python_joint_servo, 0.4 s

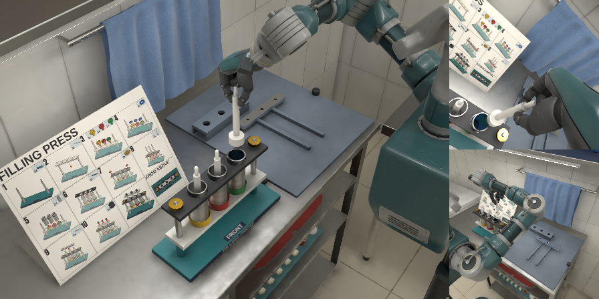R joints 113 13 -78 106 79 -101 88, 451 107 341, 0 -1 -100, 100 4 0, 3, tips 15 34 124, 16 59 126, 7 45 63, -10 43 56, -22 42 50. Torso joints 638. Base. Camera -121 808 1036, 48 -55 -68, -76 -65 -1
arm.servo_j([1.970, 0.229, -1.353, 1.848, 1.376, -1.771, 1.534])
arm.gripper.move(0.003)
arm.move_thumb(0.015, 0.034, 0.124)
arm.move_index(0.016, 0.059, 0.126)
arm.move_middle(0.007, 0.045, 0.063)
arm.move_ring(-0.010, 0.043, 0.056)
arm.move_little(-0.022, 0.042, 0.050)
torso.move(0.638)
base.move(0.000, 0.000, 0.000)

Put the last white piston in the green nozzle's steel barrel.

arm.servo_j([2.063, 0.166, -1.447, 1.850, 1.451, -1.722, 1.672])
arm.gripper.move(0.000)
arm.move_thumb(0.016, 0.046, 0.121)
arm.move_index(0.018, 0.047, 0.122)
